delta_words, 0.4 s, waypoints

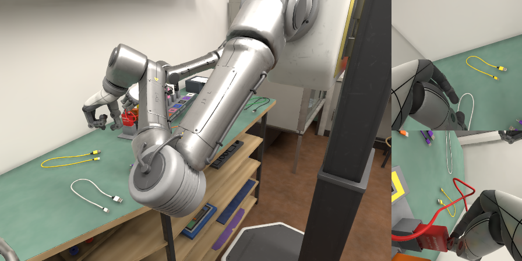R -319 432 997, -70 69 20, -31 -4 -95, 0, tips 17 43 134, 18 58 136, 7 49 68, -11 47 60. L -279 347 668, 1 100 7, 99 0 -13, 6, tips 17 -35 122, 18 -67 124, 7 -47 80, -11 -43 72. Base. Camera 1373, -2 48 88, 100 4 0

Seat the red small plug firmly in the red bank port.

R down 13 away 1 tipright 1t504536480i508461477m500500499r500499500 L left 2 down 1 away 1 tipaway 0 open 1t500500499i500500500m499500500r500500500 B500500500
